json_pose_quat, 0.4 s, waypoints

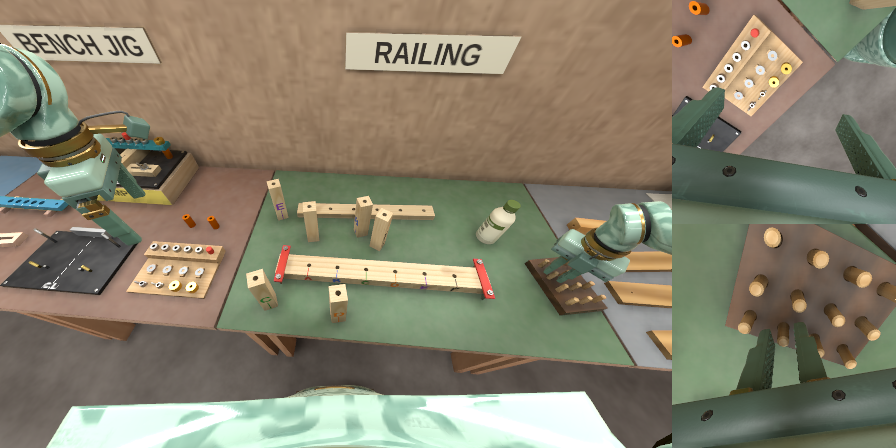R 385 -577 867, 0 0 -100, -77 -63 0, 21. L 406 351 1106, -1 0 -100, -92 -40 1, 110. Base. Head -1 52. Camera 125 -2 1416, 62 -1 -78, -2 -100 0
{"right": {"position": [0.385, -0.577, 0.867], "rotation": [0.002, -0.904, 0.428, 0.000], "gripper": 0.021}, "left": {"position": [0.406, 0.351, 1.106], "rotation": [0.003, 0.836, -0.549, -0.006], "gripper": 0.110}, "base": [0.000, 0.000, 0.000], "head": [-0.023, 0.899]}

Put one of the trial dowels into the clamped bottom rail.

{"right": {"gripper": 0.000}, "left": {"position": [0.406, 0.352, 1.106]}}
